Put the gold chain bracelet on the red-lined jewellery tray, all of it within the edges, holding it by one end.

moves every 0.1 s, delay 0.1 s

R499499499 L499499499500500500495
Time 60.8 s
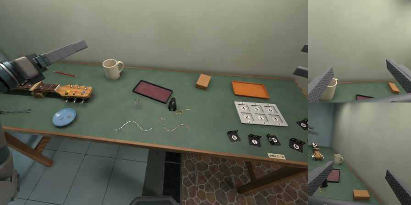C550 R613562346423507563563493577128e651611239 L436561362553507584579459454128e378630270

L503502500499500501500
L510507501496500503487
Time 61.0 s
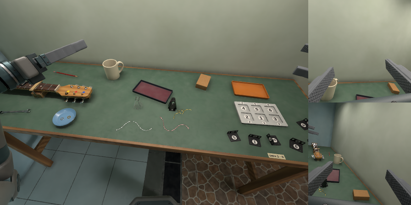C550 R613562346423507563563493577128e651611239 L436561362553507584579459454123e378630270

L523514503492500507500
L535522505488500511486
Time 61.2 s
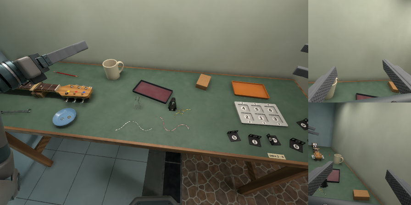C550 R613562346423507563563493577128e651611239 L438562362553510584579459455110e378630271

L546529506485499514500
L552533506482499515486
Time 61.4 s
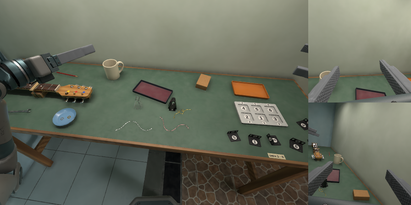C550 R613562346423507563563493577128e651611239 L444566363552519583582461458096e379627275

L555535505481499516500
L556536503480499517487
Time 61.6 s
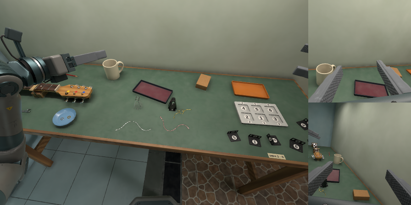C550 R613562346423507563563493577128e651611239 L453572364549531581585464462082e381624284

L557536499480500518500e536466564
L557536495480500518486e528456560
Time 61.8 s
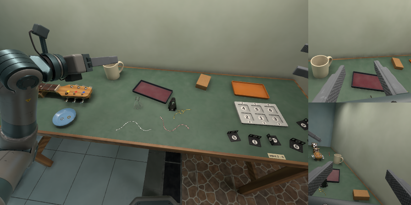C550 R613562346423507563563493577128e651611239 L462578365545544577589468466069e386620294

L556536490481500518500e522446556
L554536486481499517486e522440554
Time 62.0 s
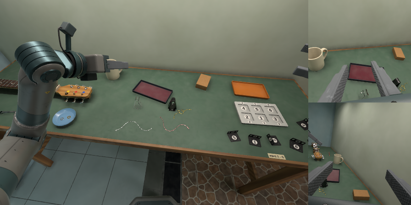C550 R613562346423507563563493577128e651611239 L472584364540557572591474469055e392614304

L553536482480499517500e528439552
L552535478480500517487e536439549
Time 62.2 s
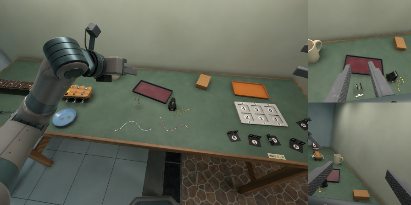C550 R613562346423507563563493577128e651611239 L481590362534567566594480472041e395605313

L551536475480500517500e543440544
L550536472480500517492e548442539
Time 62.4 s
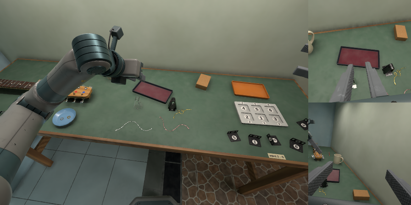C550 R613562346423507563563493577128e651611239 L489596359526577558596486475028e401595321

L549538473481500515500e550445533
L547540474484500513500e549452526
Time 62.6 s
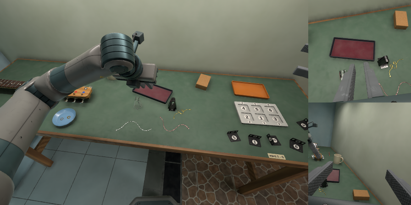C550 R613562346423507563563493577128e651611239 L498602355518585549597493476020e408585328

L546542476488500509500e545458520
L544544478e540465514
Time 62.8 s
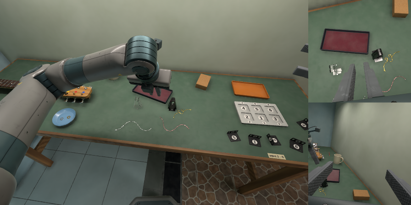C550 R613562346423507563563493577128e651611239 L505608351511590541597498477020e416577333

L541545481e538480509
L538546484e535501504
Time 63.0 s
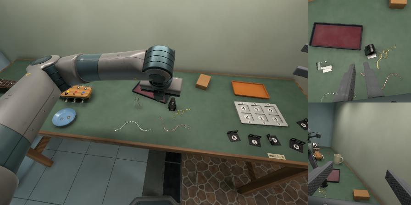C550 R613562346423507563563493577128e651611239 L511614349509592539597500477020e423570336

L531541487e529514501
L524532491e523517499
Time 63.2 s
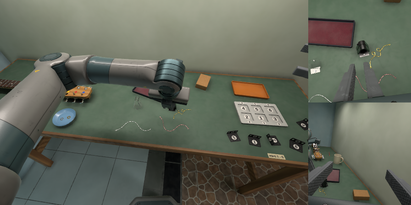C550 R613562346423507563563493577128e651611239 L517622346508592538597501477020e429569337

L515520494500500499500e514513499
Le508508499
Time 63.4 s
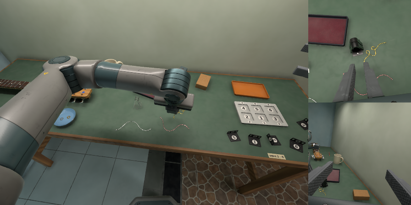C550 R613562346423507563563493577128e651611239 L522628344509592538597500477020e433571337

hold
L500500499
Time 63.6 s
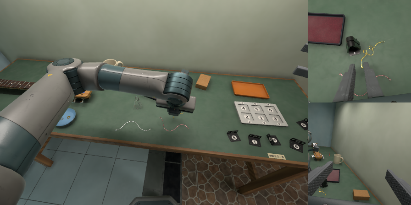C550 R613562346423507563563493577128e651611239 L524630344509592537597500477020e435573337

hold
hold
hold
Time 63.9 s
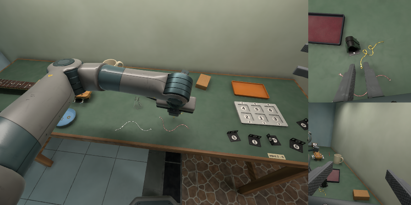C550 R613562346423507563563493577128e651611239 L524630344509592537597500477020e435573336

hold
L499498499
hold
L498498499
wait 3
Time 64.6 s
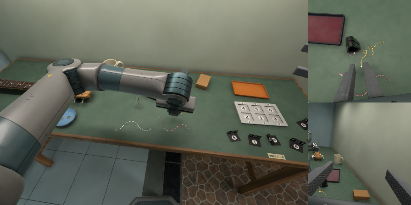C550 R613562346423507563563493577128e651611239 L524630344509592538597500477020e435573336

L500499499499500500500
L500501499496500501500
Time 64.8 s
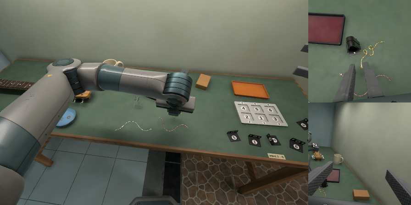C550 R613562346423507563563493577128e651611239 L524630344509592537597500477020e435573336

L501504500492499502500
L501509501486499503500
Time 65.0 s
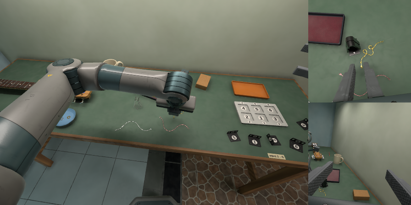C550 R613562346423507563563493577128e651611239 L524630344508593536597500477020e435573336

L502512501481498504500
L502514501478498504500
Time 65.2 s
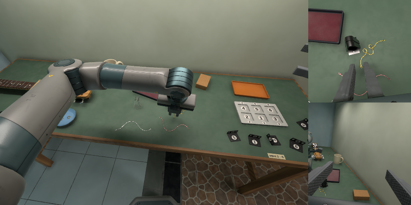C550 R613562346423507563563493577128e651611239 L524632344506596528598500478020e436574337

L502514500477498505500
L501513499481498504500
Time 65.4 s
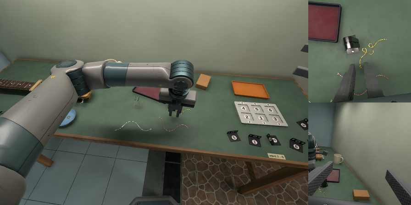C550 R613562346423507563563493577128e651611239 L525634344504598519598500479020e437575336

L501510499486499503500
L500507499
